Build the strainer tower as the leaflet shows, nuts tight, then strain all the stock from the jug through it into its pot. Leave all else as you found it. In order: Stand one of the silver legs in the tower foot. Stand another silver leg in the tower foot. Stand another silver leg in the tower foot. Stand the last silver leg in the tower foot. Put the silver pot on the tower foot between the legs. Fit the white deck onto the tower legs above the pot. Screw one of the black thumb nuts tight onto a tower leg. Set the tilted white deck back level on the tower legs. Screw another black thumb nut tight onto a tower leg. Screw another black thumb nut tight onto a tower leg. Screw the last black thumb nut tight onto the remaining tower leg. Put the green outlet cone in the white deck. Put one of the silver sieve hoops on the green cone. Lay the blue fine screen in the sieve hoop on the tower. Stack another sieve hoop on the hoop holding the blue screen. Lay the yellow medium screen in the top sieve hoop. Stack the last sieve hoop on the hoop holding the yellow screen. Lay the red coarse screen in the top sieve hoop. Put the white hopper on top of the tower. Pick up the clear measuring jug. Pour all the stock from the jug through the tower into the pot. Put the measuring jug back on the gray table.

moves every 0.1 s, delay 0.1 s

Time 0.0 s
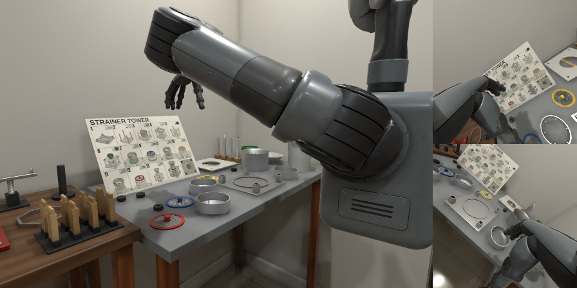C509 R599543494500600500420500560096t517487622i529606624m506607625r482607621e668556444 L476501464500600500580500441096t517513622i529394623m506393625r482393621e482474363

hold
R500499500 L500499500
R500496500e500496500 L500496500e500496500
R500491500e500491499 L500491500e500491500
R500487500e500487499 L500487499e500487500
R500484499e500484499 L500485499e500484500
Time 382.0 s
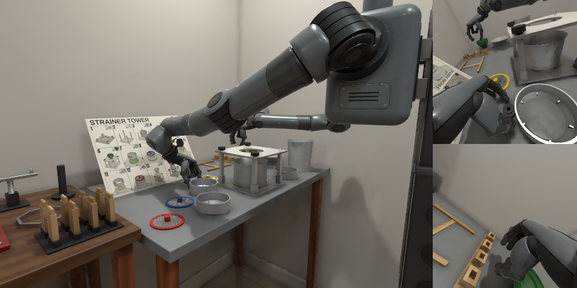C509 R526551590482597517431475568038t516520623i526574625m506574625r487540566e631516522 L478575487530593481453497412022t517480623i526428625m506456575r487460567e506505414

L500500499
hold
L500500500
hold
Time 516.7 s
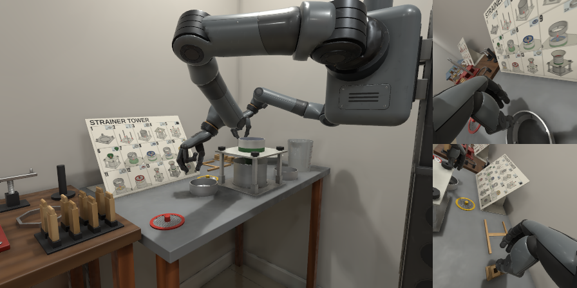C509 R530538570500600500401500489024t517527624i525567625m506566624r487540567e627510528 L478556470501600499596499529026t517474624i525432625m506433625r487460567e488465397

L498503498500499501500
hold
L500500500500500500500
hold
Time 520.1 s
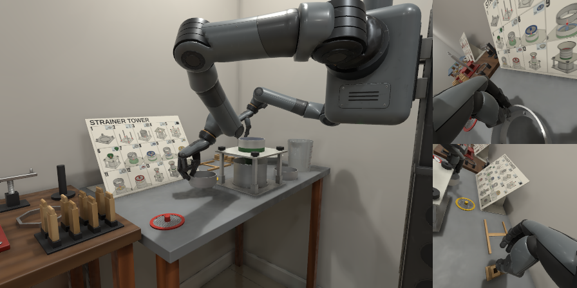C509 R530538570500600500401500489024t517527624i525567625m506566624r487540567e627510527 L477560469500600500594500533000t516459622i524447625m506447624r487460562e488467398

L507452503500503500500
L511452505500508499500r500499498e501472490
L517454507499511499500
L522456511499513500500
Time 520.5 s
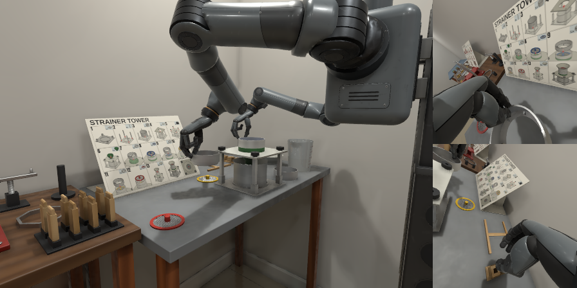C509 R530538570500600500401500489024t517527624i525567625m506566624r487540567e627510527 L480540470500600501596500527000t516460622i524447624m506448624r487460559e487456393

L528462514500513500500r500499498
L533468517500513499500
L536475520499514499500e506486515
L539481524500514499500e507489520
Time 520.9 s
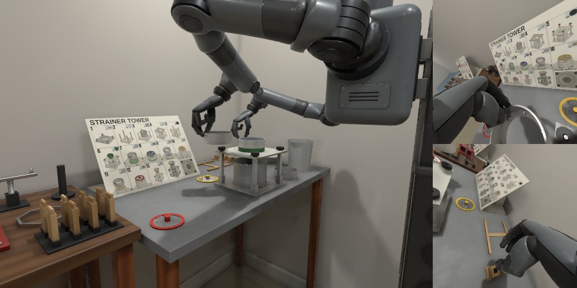C509 R530538570500600500401500489024t517527624i525567625m506566624r487540567e627510527 L492523475500600500600500508000t516460622i524447624m506448624r487458557e489448393

L541487526500514499500e509493526
L541491527500514500500e509496527
L537493527500513500500e510497527
L534494526500512499500e510498525
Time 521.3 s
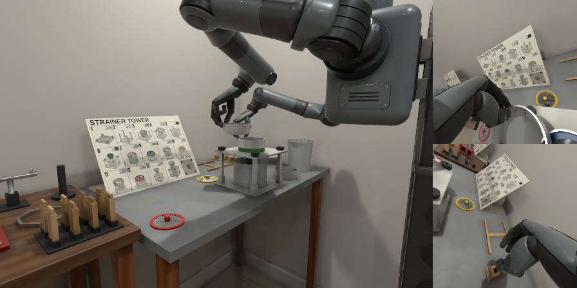C509 R530538570500600500401500489024t517527624i525567625m506566624r487540567e627510527 L509516486500600500599500486000t516460622i524447624m506448624r487458556e493444404

L527496522500510499500
L520497516500507500500
L512498510501504500500
L505499504
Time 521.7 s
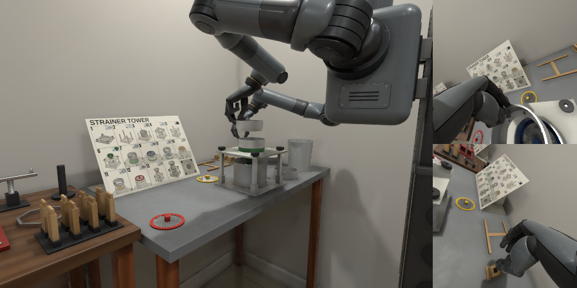C509 R530538570500600500401500489024t517527624i525567625m506566624r487540567e627510527 L522514496500600499596500472000t516460622i524447624m506448624r487458556e497444414

hold
L499500499500500499500
hold
hold
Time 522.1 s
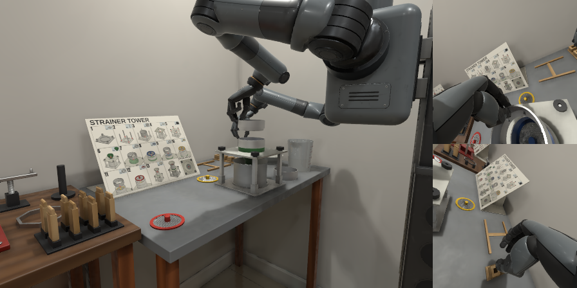C509 R530538570500600500401500489024t517527624i525567625m506566624r487540567e627510527 L523514497500600500596500470000t516460622i524447624m506448624r487458556e497444415

hold
L500514500498500494500
L500527499496500489500
L499524499497500491500
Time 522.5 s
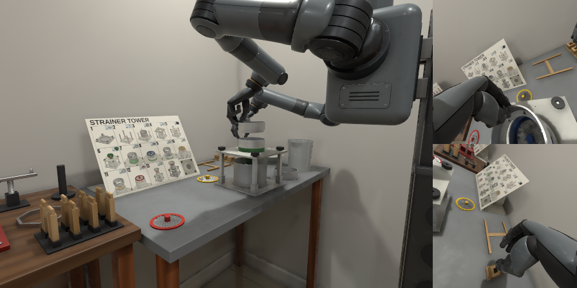C509 R531538570500600500401500489024t517527624i525567625m506566624r487540567e627510527 L523518497506600498595494471000t516460622i524447624m506448624r487458556e496446414

L499514500
L498506501
L498501501501500501500e501499501
L499499500502500503500e502494501
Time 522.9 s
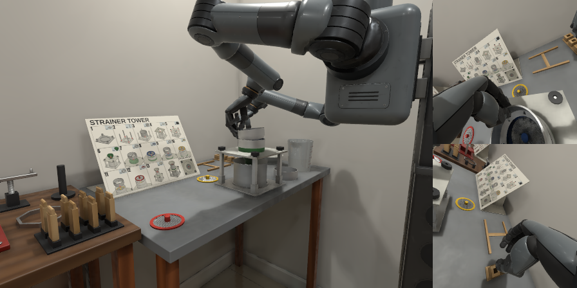C509 R530538570500600500401500489024t517527624i525567625m506566624r487540567e627510527 L523524497511599496595488471000t516460622i524447624m506448624r487458556e495451414

L501499499502500506500e503496504
L503499499502500508500
L504499499502500507500
L503501499502500504500
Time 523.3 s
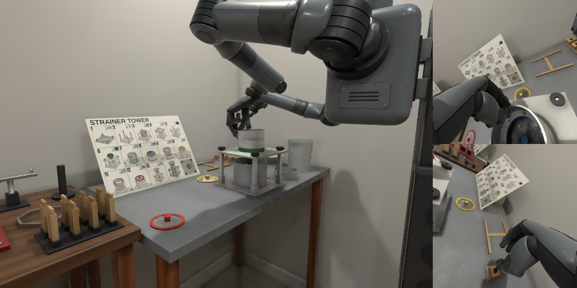C509 R530538570500600500401500489024t517527624i525567625m506566624r487540567e627510527 L523524497502600499595498470000t516460622i524447624m506448624r487458556e496449416

L502502499
L501502499
L500501500499500500500
L500500500
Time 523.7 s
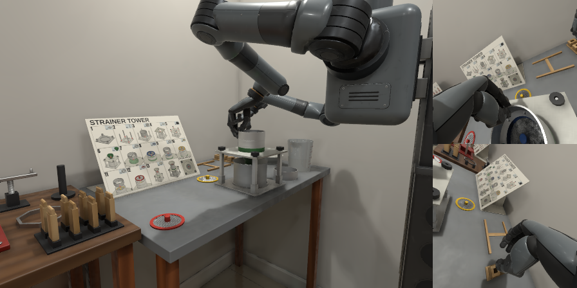C509 R530538570500600500401500489024t517527624i525567625m506566624r487540567e627510527 L524525496500600501595500470000t516460622i524447624m506448624r487458556e497449417

hold
hold
hold
Rt500496499i500504500m500504500 Lt504481492i499511495m500508496
Lt499500500i500501500m500501500
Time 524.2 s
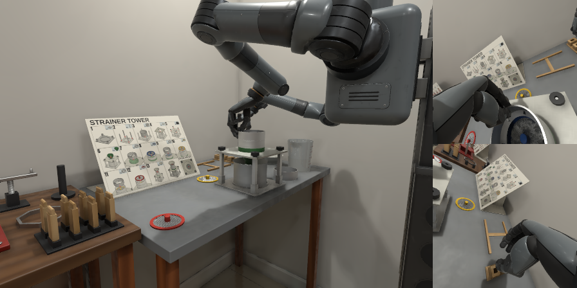C509 R530538570500600500401500489024t517527624i525567625m506566624r487540567e627510527 L524525496500600500595500470000t516460622i524447624m506448624r487458556e497449417

Rt500497500 Lt500501500i500499500m500499500
Lt500501500i500498500m500498500
Lt500501499m500498499
Lt500502500i500498500m500497500
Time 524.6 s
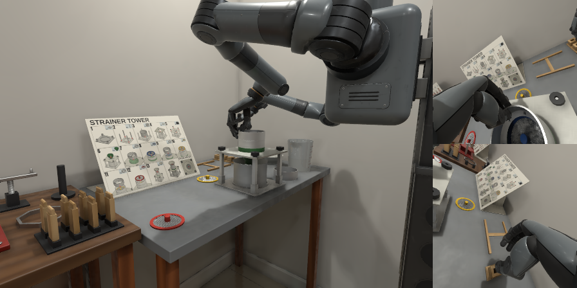C509 R530538570500600500401500489031t516523624i526571625m506570624r487540567e627510527 L524525496500600500595500470001t516463623i524445625m506445624r487458556e497449417

Lt500509500i501490500m500491500r500501504
Lt501511501i501489500m500490501r500502506
Lt501508501m500492501r500501508
hold
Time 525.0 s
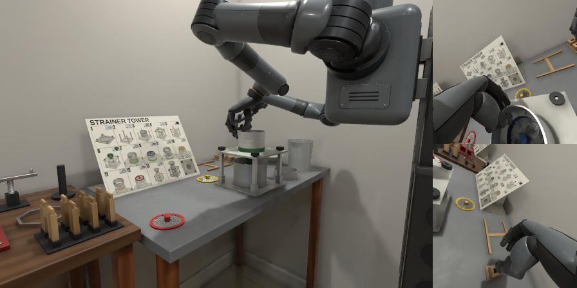C509 R530538570500600500401500489031t516523624i526571625m506570624r487540567e627510527 L524525496500600500595500470019t516471623i525436625m506436624r487460561e497449417

Lm500498500r500500504
hold
R497502495500498500500 L500494500
R490505488500495500500 L500483500r500500501
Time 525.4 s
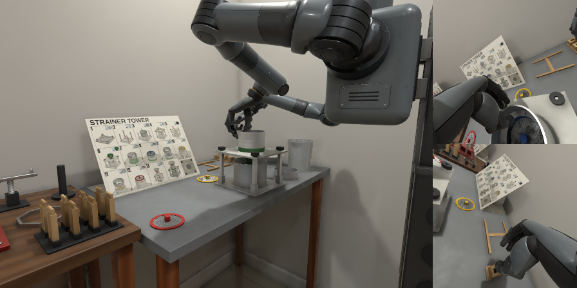C509 R530538570500600500401500489031t516523624i526571625m506570624r487540567e627510527 L524525496500600500595500470023t517473624i525434625m506434625r487460566e497449417

R483509479500491500500 L500475500
R477513471500487500500 L498472499
R473516467500485500500 L491475498e499487490
R471518463500484500500 L480479498500501500500e496488484
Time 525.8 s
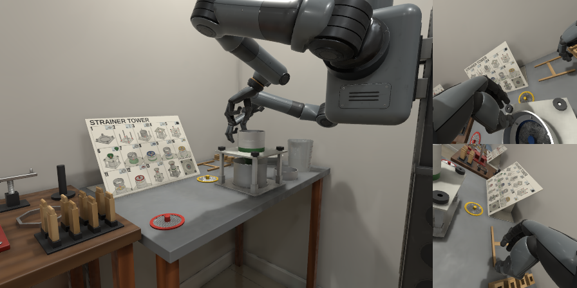C509 R522543559500600500404500474031t516523624i526571625m506570624r487540567e622511526 L523514496500600500595500470023t517473624i525434625m506434624r487460567e497445415

R471517462500483500500 L468483495e492491476
R472517461500483500500 L459486490500501499500e490494470
R473516460500484500500 L454487486500502499500
R473516460499483501500 L452488482
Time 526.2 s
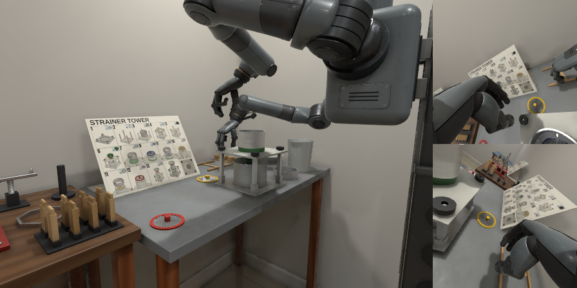C509 R510551543501600500413501450031t516523624i526571625m506570624r487540567e612513523 L508507494500600500595500469023t517473624i525434625m506433624r487460567e494441405

R474515459499483501500 L454489479500501500500
R475515459500484500500 L455489477500502500500
R477513460500484500500 L457489474e498496461
R479511463500485500500 L459490471501501499500
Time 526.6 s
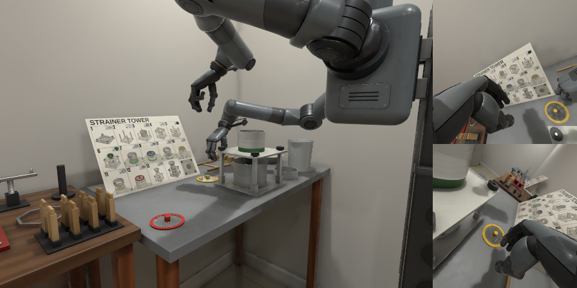C509 R499558525501600500429500430031t516523624i526571625m506570624r487540567e599513518 L487502484500600500594500466023t517473624i525434625m506433624r487460567e490441388

R483508469500488501500 L461490468
R488506477500492501500 L463490465500501500500
R494503486500495500500 L467490465500502500500
R498501494 L471491466
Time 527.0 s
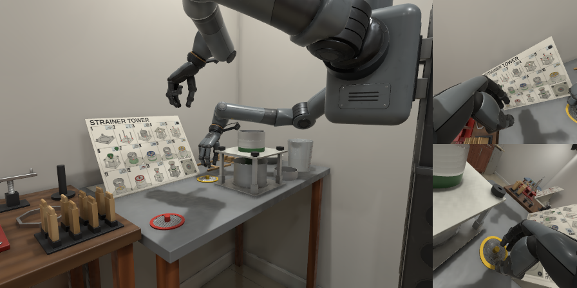C509 R492561512500600500441500419031t516523624i526571625m506570624r487540567e590512513 L470497470500600501593500464023t517473624i525434625m506433624r487460567e491441370

L477492469500501500500e510498470
L485494476500501500500e509497478
L491496485
L496499493
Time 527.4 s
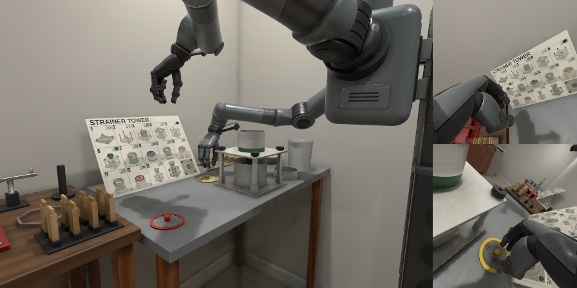C509 R492561511500600500442500418031t516523624i526571625m506570624r487540567e589512513 L460494458500600501593500463023t517473624i525434625m506433624r487460567e495440357

hold
hold
hold
hold
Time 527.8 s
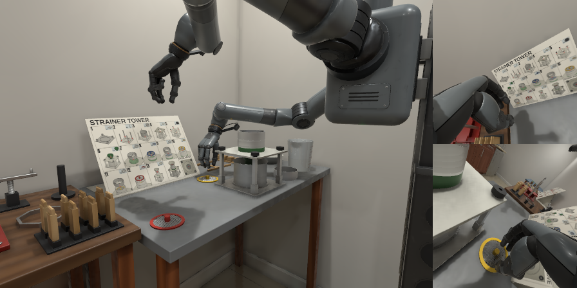C509 R492561512500600500442500418031t516523624i526571625m506570624r487540567e589511513 L460494457500600501593500463023t517473624i525434625m506433624r487460567e495441355

R495499494
R490499488
R490504487
R493510490
